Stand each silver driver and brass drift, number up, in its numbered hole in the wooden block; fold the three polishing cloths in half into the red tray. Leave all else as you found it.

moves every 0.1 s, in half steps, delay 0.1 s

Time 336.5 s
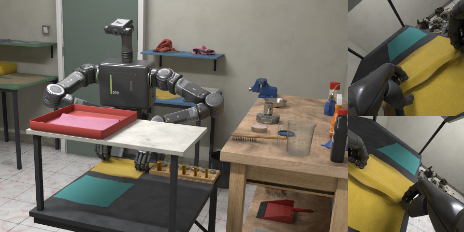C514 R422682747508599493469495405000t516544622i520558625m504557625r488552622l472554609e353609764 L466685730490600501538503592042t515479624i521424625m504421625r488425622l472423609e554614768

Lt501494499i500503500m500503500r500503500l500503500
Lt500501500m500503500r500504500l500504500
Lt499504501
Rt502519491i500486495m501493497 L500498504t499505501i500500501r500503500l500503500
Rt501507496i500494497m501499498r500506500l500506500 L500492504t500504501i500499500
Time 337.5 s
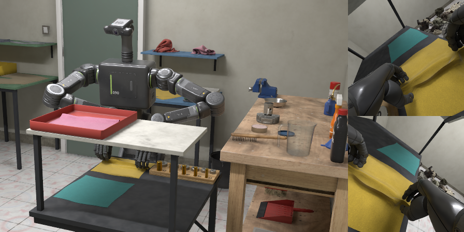C514 R422681747508599493469496405019t515531624i521565625m504565625r487563621l472565609e353609764 L466682731490600501538503592039t515479624i521426625m504425625r488426622l472424609e555613768

R498484496t500500499 L498482496t500494500i500506500r500505500l500505500
R494486488500498500500t500501500 L494484488500498500500t500494500i500505500r500505500
R488492472502496499500 L488490472500494500500t500496500i500505500m500505500r500505500l500504500
R483500455504494500500 L484500456500494500500t500493498i500504499m500502499r500504500e480502474
R479508443 L479508448500496500500t499500500i500502500m500502500r500502500l500501500e473504469
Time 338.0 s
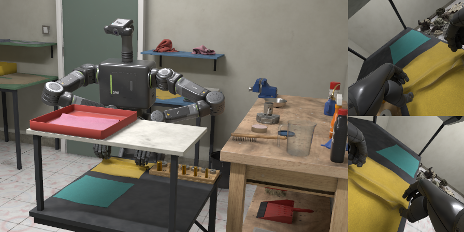C514 R421678744508599493470496405024t515527624i521567625m504566625r487566621l472569609e351606764 L465678728490600501537503593030t515475624i521431625m504431625r488430622l472428609e554612767

R479516448 L481516451t500496499i500503499m500502499r500501500l500501500
R486522464 L487522466t501488497i500507498m500504499
R493524483 L493522483t500501500i501500500m500500501
R497518495 L497518495t500494499i500503500m500502500
R498512501 L498512501t499507503i500496502m500499501
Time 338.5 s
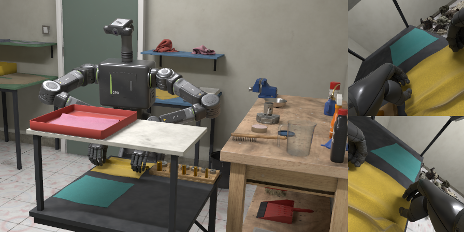C514 R418683732508600495472498404024t515527625i521567625m504566625r487566621l472569609e348605765 L461683717490600501535502594014t516465622i521438624m504435625r488433622l472430609e548614761

R499508503 L499508503t500505502
R498506501 L498504501t500506501
R496502497 L496502497i500499500m500499500
R495502494 L497502495
R494502488 L495500491m500498501
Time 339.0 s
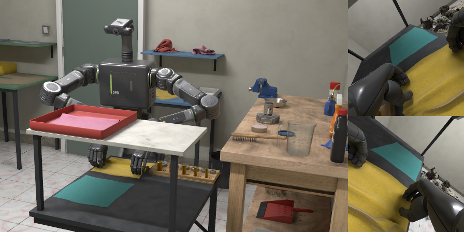C514 R418685732508600495472497404024t515527625i521567625m504566625r487566621l472569609e348606765 L461685717490600501535503594021t515471624i521434626m504435625r488433622l472430609e547616761

R492502484 L494500488t500501501
R491502482t501504499 L492502484m500498501
R490502481t501507498 L493502481
R489502479t501508498 L494502480t501493499m500499500
R488502477t501508498 L493504479t501490499m500500499
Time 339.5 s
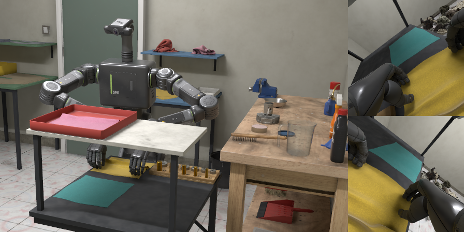C514 R417685729508600495472498404028t515523625i521567625m504566625r487566621l472569609e348606765 L460685714490600501535502594033t514481626i521434626m504433626r488433622l472430609e546616759

R491500478t500504499i500499500r500499500l500499500 L492504480t501488498
R493500481t500504499i500497499m500500501r500495500l500494500 L492502480t501486498
R493500481t500507499i500495499m500499500 L493502481t501485497
R492500484r500496500 L493502483t501488497
R493500486r500498500l500498500 L494502485t501490498
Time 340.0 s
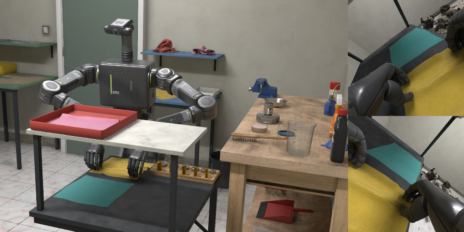C514 R415685724508600495472497404018t516531623i521564625m504563624r487563622l472565610e347605765 L458685709490600502535502594026t515474625i521434626m504433625r488433622l472430609e544616757

R494498489t499500500m500501501r500498500l500498500 L495500487t500493498m500500501
R495498491t499498501m500501501r500498500l500498500 L497500490t500496499
Rt499497501r500498500 L497500495t499498500m500498502
R497500499r500498500l500498500 L498500496t499501501
Rt500498501 Lt499502501m500496502
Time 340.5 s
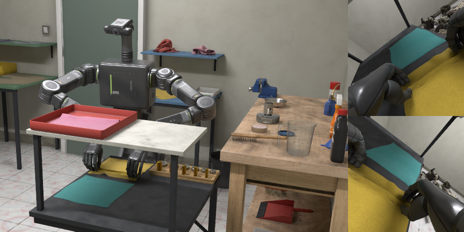C514 R414685721508600495472497404014t515533623i521562624m504562624r487559622l472561609e347605765 L458685706490600501535502594016t516466623i521434626m504436625r488433622l472430609e542616756

R498500501i500501501 Lt498503501
Rt500498501 Lt498503500m500496501
Rr500499500 Lt498503500
Ri500499500m500500501l500499500
Lt499503501m499495502
R499498503m500499501r500499500 L500496500
R499490503i500499500 L501490502t499503501m499494502
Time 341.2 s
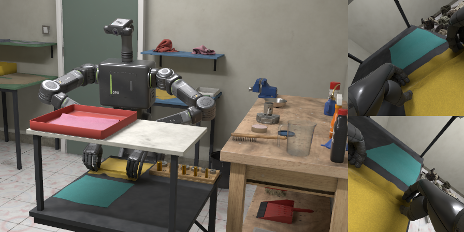C514 R413685720508600495472497404015t516532624i521562625m504562625r488557622l472559609e347605765 L457685706490600501535503594022t515471624i521434626m504435625r488433622l472430609e542617756

R499480503i500501500m499500500r500501500 L501480502t499508501i500495500m500490501r500495500l501496500e505486497
R500470504t500496500i500504500m500504500r500506500l500506500 L500470504t500506500i500494500m500491500r500494500l501495500e505480497
R504470516502500499500t500492500i500509500m500509500r500512500l500510500 L502468517502500499500t501505500m501497499l500495500
R508478532t500491500i500510500m500510500l500510500 L507478535m500502499
R511492546i500507500r500510500l501509500 L511492551t501500500
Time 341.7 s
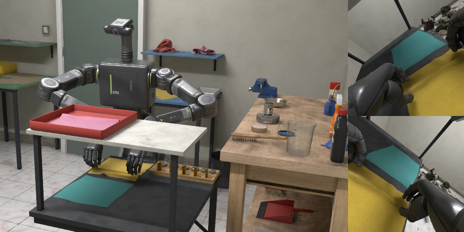C514 R414680721508600495472498404023t515528624i521565625m504566625r487562622l472564610e346602765 L458680707490600501535502594037t514478625i521429626m504424626r488428622l473426609e544613756

R512502548r500506500l501507500 L514502553
R511510539 L513510543
R508518525 L508520528
R504522512 L502522512
R500520504 L498518505
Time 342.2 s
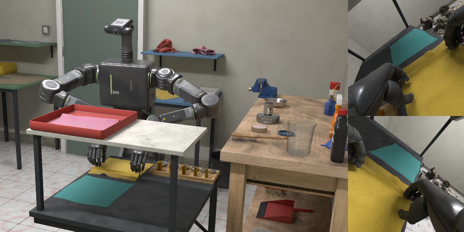C514 R417682732508600496472498404036t515522624i521572625m504573625r487573622l473574610e347604765 L461682718490600502535502594036t515478625i521428626m504427626r488427622l472425609e548614761

R497514504 L498512501
R499508503 L499508503
R498506501 L499504503
L499502503
Rt500503500r500497500l500497500 Lt500497500i500502500m501501500r500505500l500505500
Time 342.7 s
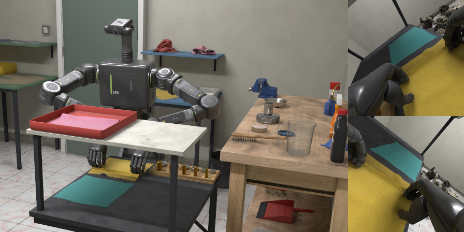C514 R417685732508600495472498404036t515521624i521572625m504572625r487573622l473574610e348606765 L461685718490600502535502594036t515478625i521428626m504427625r488427622l472425609e548616761

R497504499t501508499i500497500m500499500r500495500l500495500 L497502499t501493498i500504499m501502499r500506500l500507500
R496504497t501517497i500493499m500496499r500495500 L496502497t501485497i500508499m500504499
R495504496t503527492i500487497m500493498 Lt502476493i500511497m500507498r500503500
R494504497t504533486i499482494m500490497r500497500l500497500 L496502497t503471490i499515496m500509498
R495502498t502522490i499487496m500492498r500497500l500496500 L498502496t502478491i499513496m500510498r500503500l500502500
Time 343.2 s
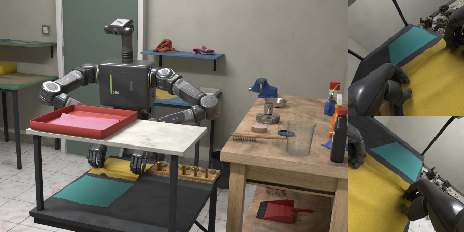C514 R417685731508600495472498404008t517542620i521562623m504567624r487567622l473570610e348606765 L461685717490600502535502594011t516460620i521438623m504431624r488434622l472432609e547616761

R495500498t500506498i500495499m500495499r500496500l500496500 Lt498517506i500493503m500499502r500499500l500499500
Rt498476509i501507503m500504503r500501500l500501500 L498500501m500499502
R498500501r500503500 Lm500497502r500497500
Lm500497503
Ri500503501m500505503 Lt500507501m500496502
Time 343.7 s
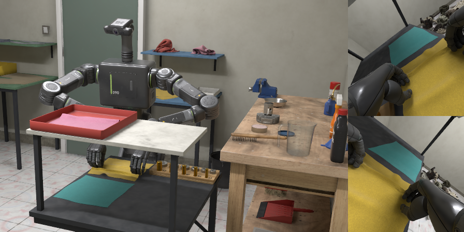C514 R416686730508600496472498404014t516534623i521565625m504563624r488566621l473568610e347606765 L461685717490600501535502594018t515468624i521434626m504436624r488433622l472431609e547616761

R499502503t499492501m500506502 Lt500507501
Rt499491501r500499500 Lt500507501m500495502
R498498501t499491502m500507503 L498498501500500500500t500507501m500494502
Rt499492502m500507503
Rt499493502 Lt499506501
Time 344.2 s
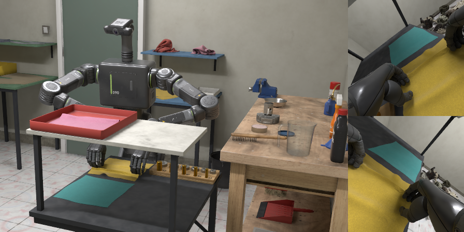C514 R416685730508600496471498404023t515528624i521566625m504565625r488567621l473568610e347606765 L461685716491600501535502594025t515474624i521434626m504434625r488433622l472431609e547616761

Rt500495501m499506502 Lt499503501m500496502
hold
R498498501t500498500 L498496501m500496501
R498494501 L499492503t499501500
R499488503t500494500i500505500m500510501r500505500l500506500 L499488503t500505499i500495499m500492500r500495500l500495500
R501486506t500492500i500511500m500515500r500511500l500511500 L501484506t500507499i500489500m500490499r500490500l500489500
